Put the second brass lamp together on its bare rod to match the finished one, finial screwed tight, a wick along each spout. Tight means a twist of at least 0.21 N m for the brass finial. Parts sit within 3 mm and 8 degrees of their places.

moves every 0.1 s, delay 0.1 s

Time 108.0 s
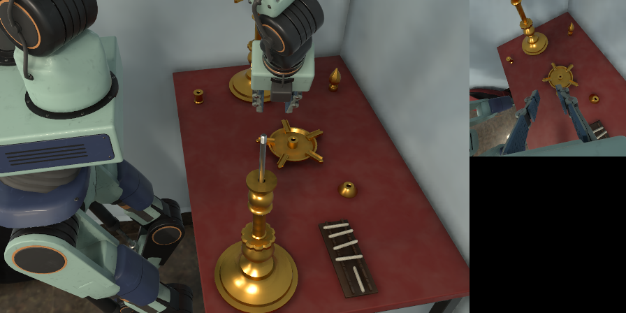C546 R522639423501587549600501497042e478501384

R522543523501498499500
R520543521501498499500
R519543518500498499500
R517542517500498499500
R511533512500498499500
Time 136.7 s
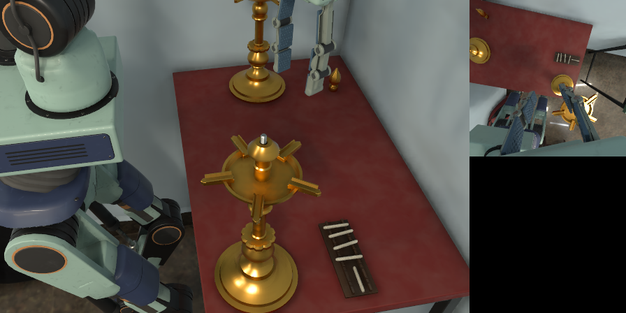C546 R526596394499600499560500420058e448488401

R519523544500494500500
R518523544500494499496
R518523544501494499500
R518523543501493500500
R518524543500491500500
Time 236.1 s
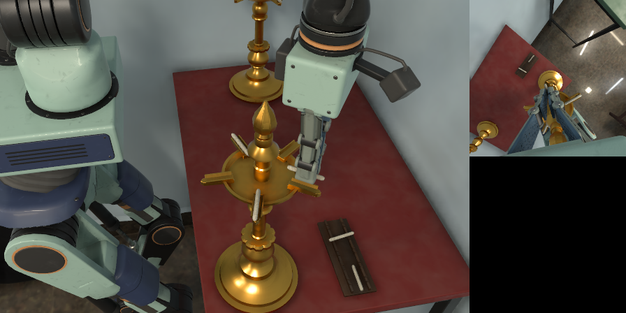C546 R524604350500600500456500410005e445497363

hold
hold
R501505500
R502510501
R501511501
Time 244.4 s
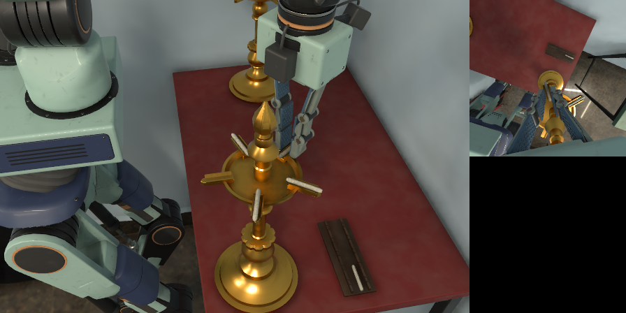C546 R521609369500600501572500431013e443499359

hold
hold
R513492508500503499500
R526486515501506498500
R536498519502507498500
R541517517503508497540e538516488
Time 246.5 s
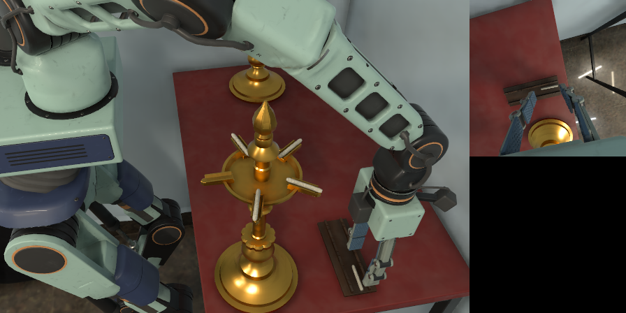C546 R555670356499600501518501402060e491540345

R498505498499501499500
hold
hold
hold
R500506500
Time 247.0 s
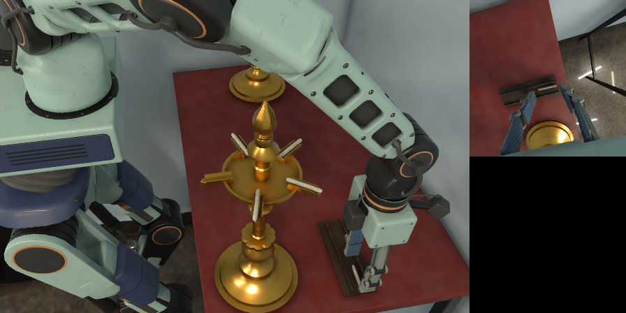C546 R554671356500600500517500401060e492540345

R500512500
R500512500
R500509500
R500507499
R500506499
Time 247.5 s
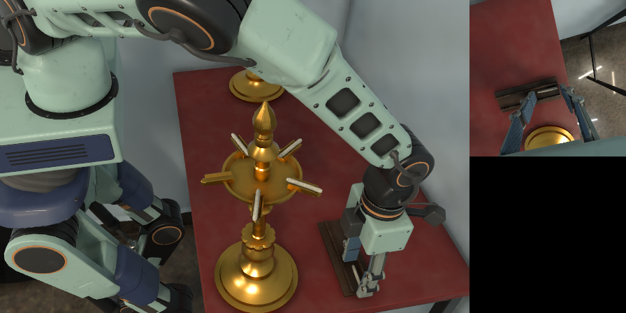C546 R554676355500600500517500401060e494543345

R500503500
hold
hold
R500500500500500500484
hold
hold
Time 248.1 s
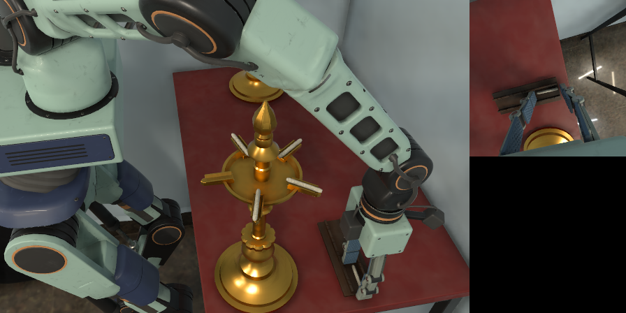C546 R554677355500600500517500401050e494543345

hold
hold
R500500500500500500494
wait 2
R503492502
R508485504
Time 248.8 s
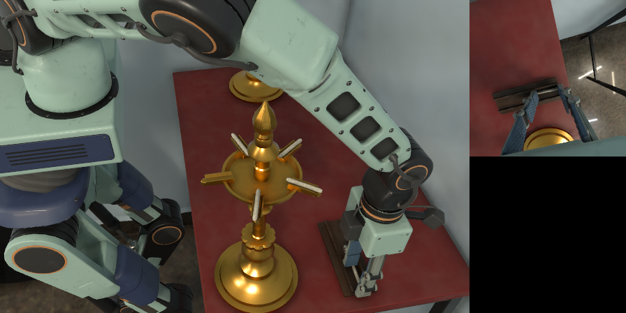C546 R555676356500600500517500401049e494543345

R520488510
R533497517e517515510
R537504519
R531509515
R517513509
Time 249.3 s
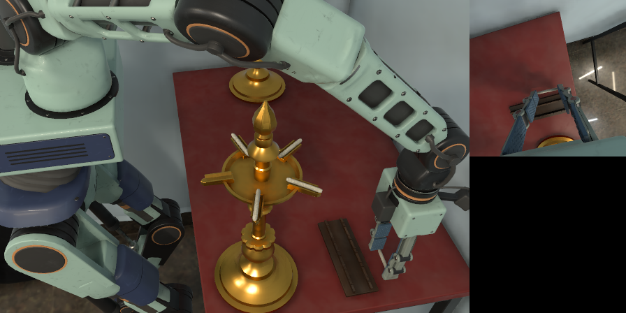C546 R570674363499600500517500401049e502550351

R505514503500500499515
R501509500500500499511
R500503499
hold
hold
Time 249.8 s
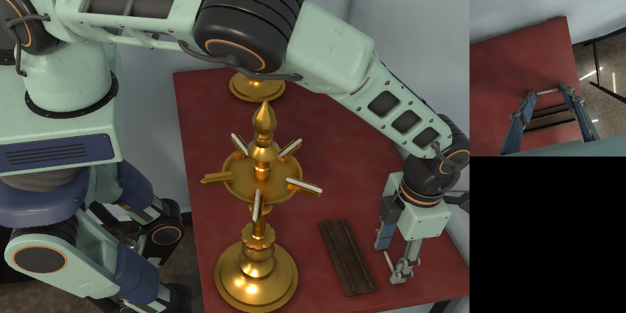C546 R571678364500600500517500401060e504553352

hold
R501489500500508500500
R501478500500517500500
R501477501500525500500
R502485501500530500460
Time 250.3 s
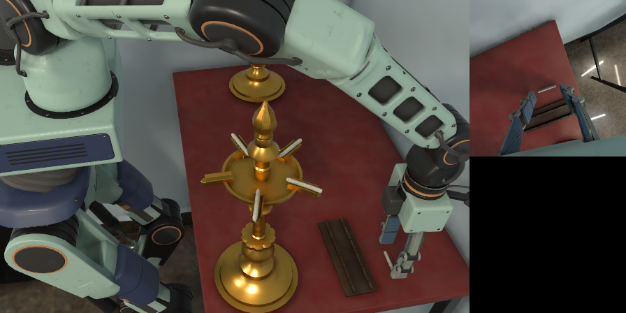C546 R572671364500600500489500401060e503547354

R503490500500533500460e500492506
R502492500500534500460
R502494500500534500463
R502495501500534500500
R502497501500533500500
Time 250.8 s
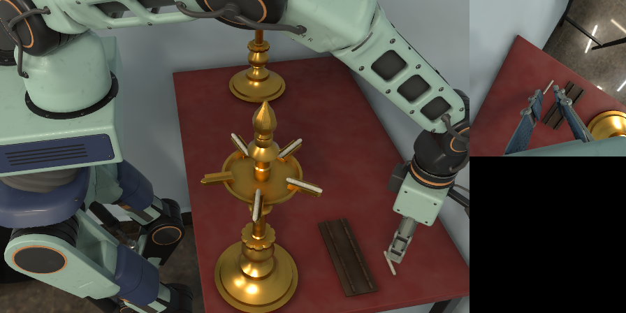C546 R573667364500600500431500427016e504543359

R502498500500533500500
R501501500500532500500
R501502500500531500500e503498507
R501505500500526500500
R500508500499521500500
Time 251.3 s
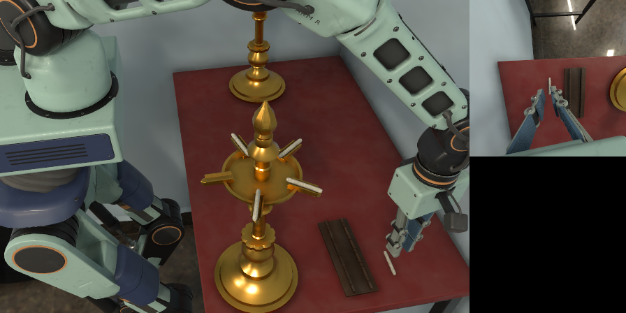C546 R573668364500600500404500471016e506541363

R500511501499514500500
R500510501500509499500
R500506500500505499500
R500502499
hold
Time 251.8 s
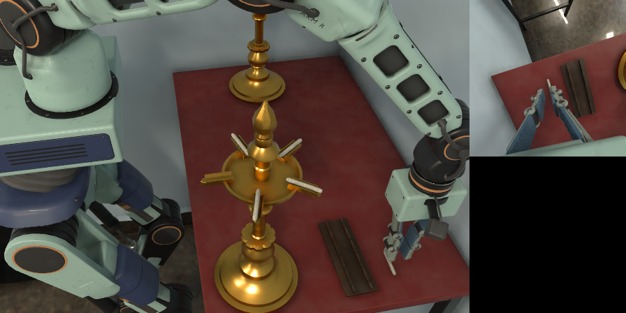C546 R574672364500600500401500487016e508543365

hold
R496510500
R494519500500499500500
R496519500
R499513500
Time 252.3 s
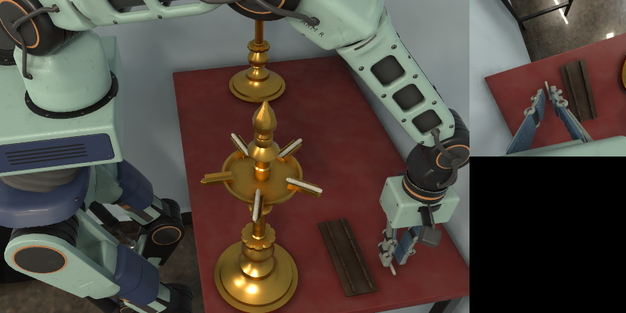C546 R572678364500600500401500486016e509546365

R500506500
hold
hold
R499502500500500500492
R499502500500500500492
R500502500500500501492
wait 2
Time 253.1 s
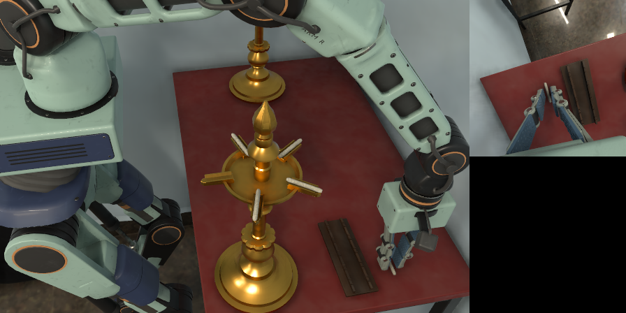C546 R572679364500600500401500486016e510547365

R498502500500500500487
hold
hold
hold
hold
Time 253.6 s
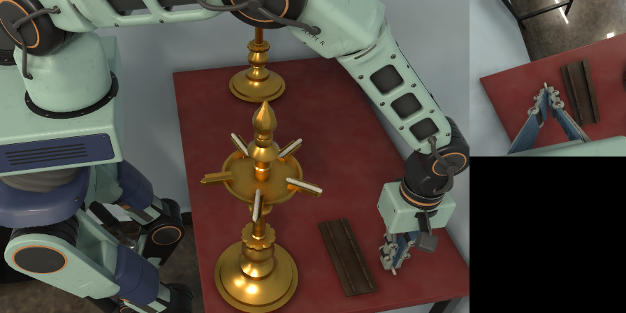C546 R572679364500600500401500486005e509547365

hold
hold
R500497500
R499492500500499500500e496495497
R494479503500494500500e490483495
R487467505500489500500
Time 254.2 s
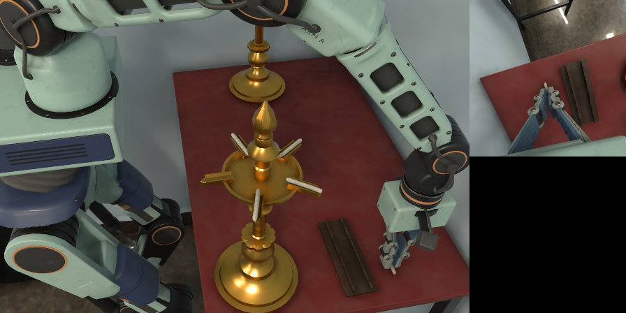C546 R571677364500600500401500484005e507544364

R480459508500487500500
R475457511500486501500
R472455511500486501500
R471455513500486501500
R471457514500486501500e467464502
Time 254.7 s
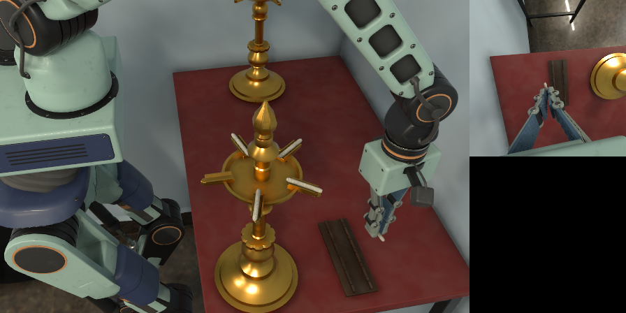C546 R559654369501600499408501460005e493520366

R471457515501485501500e465466503
R471457515501486502500e465468506
R471458516501486502500
R469458516501485501500
R468458516501485501500
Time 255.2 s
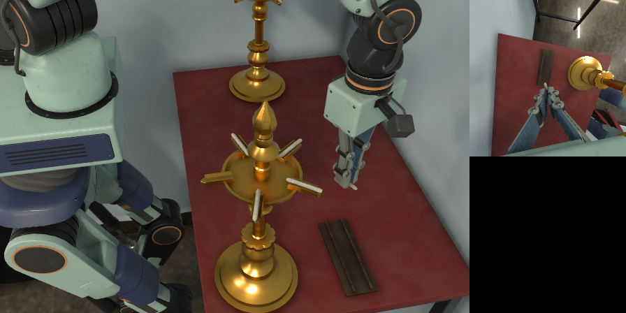C546 R541629379501600499425501434005e473502371

R467459514501485502500
R465460512502484503500
R460462508503483504500
R457466502503483505500
R455473494504483506500
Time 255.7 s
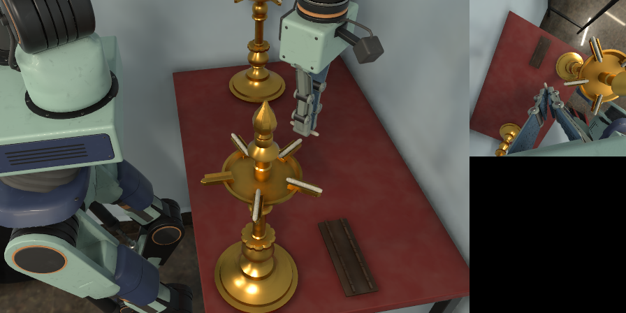C546 R520608384498600501448500415005e449489388

R454481486504483508500
R454488477503482508500
R458492470502482507500
R465496466501482504500
R474498465500482501500
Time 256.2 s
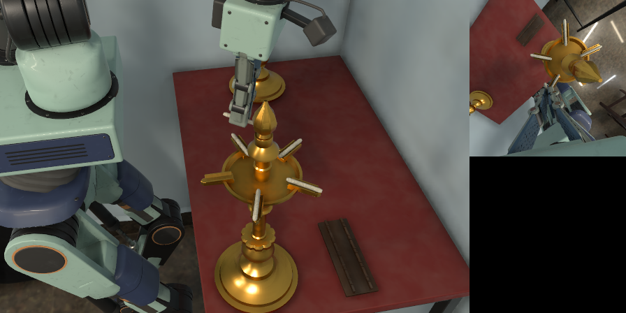C546 R499602373487599504475500403005e440487403

R484499468499482497500
R494500471499483494500
R502501476499484492500
R505503481500485492500
R505505488500489494500
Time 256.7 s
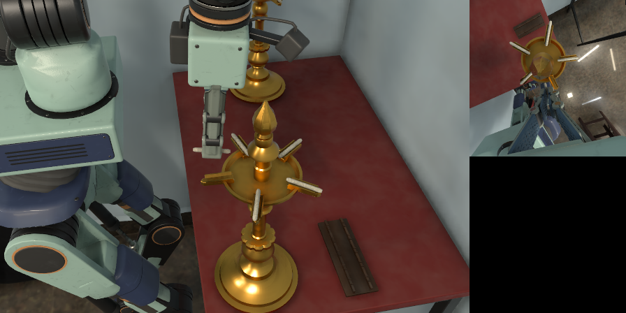C546 R494602357497600500510501400005e438487404

R503505495500494497500
R502504498500496498500
R501502499500497499500
R500501499
hold
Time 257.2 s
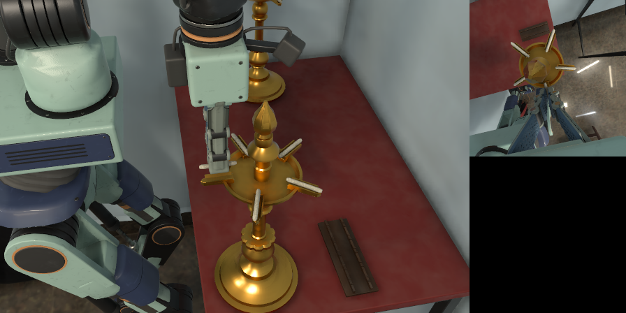C546 R495604355500600500518500402005e439487403

hold
hold
R500506500
R500511500
R501512500
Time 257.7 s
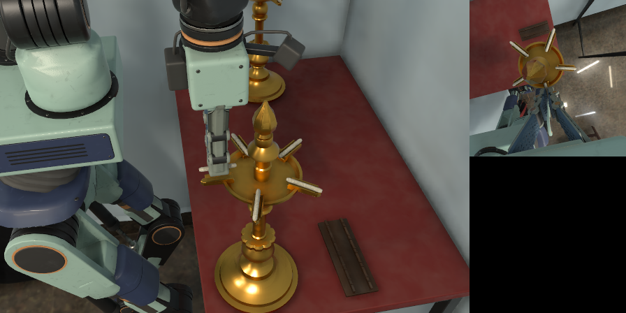C546 R495607355500600500517500402005e439487401

R500509500500500500514
R500504500499500500507
R500501500
hold
hold
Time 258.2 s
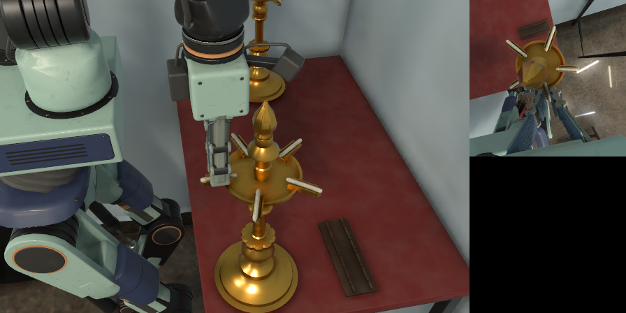C546 R495609355500600500517500402013e440487399

hold
R493487494
R487475485500500501500
R484474472500500502500
R485482462
R486490457
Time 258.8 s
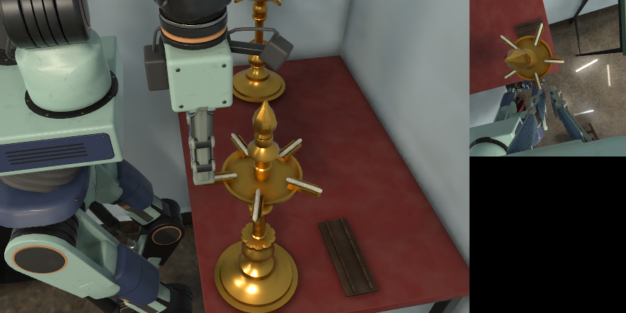C546 R488599341498600500517500402013e438487401

R487493460500500500540
R490495470500500499540
R493496481499500498540
R496497490499500499540
R499499497499500500534
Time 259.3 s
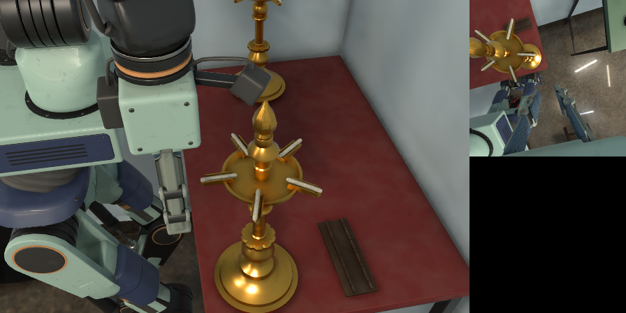C546 R484596330500600500517500402057e438487394

hold
hold
hold
hold
hold
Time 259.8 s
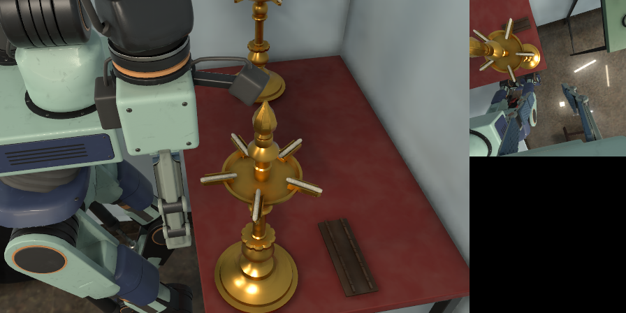C546 R484597330500600500517500401070e438487394

hold
hold
hold
hold
hold
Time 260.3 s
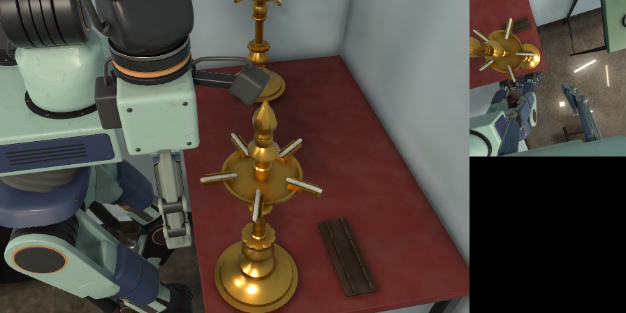C546 R484597330500600500517500401070e438487394

done
